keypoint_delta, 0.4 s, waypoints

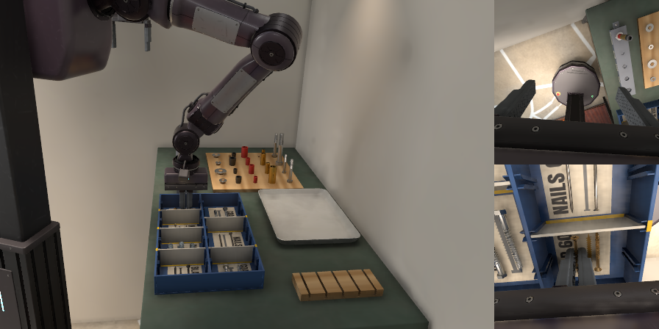R -133 554 1008, 0 100 0, -99 0 -16, 4. L -370 175 1408, 0 100 0, 97 0 -24, 110. Base. Camera 571, 2 37 93, 100 -6 0

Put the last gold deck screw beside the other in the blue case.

R501500500513500502483500498 L500500500 B500500501
